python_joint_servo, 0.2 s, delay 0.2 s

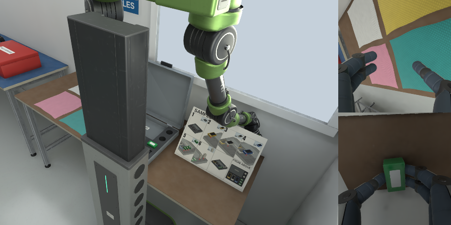R joints 16 22 44 -40 -57 -85, 558 -404 32, 9 7 -99, -3 100 7, 26, tips 0 -21 144, 12 22 146, -12 22 146. L joints 65 -14 112 1 -103 -3, 247 548 185, 29 51 -81, -37 -72 -59, 60, tips 0 39 146, 12 -38 147, -12 -38 147. Torso joints 824. Base. Camera -558 -476 982, 70 40 -59, 55 -83 9
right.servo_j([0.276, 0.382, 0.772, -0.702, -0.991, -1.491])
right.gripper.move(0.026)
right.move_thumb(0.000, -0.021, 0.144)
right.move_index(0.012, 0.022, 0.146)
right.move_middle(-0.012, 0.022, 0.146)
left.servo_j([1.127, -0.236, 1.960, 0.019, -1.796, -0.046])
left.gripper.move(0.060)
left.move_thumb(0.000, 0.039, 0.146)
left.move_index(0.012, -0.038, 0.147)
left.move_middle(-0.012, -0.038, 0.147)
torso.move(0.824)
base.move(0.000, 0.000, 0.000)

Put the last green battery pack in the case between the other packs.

right.servo_j([0.306, 0.290, 1.014, -0.589, -1.045, -1.624])
right.gripper.move(0.011)
right.move_thumb(0.000, -0.001, 0.135)
right.move_index(0.012, 0.003, 0.140)
right.move_middle(-0.012, 0.004, 0.140)
left.move_thumb(0.000, 0.040, 0.146)
left.move_middle(-0.012, -0.039, 0.147)
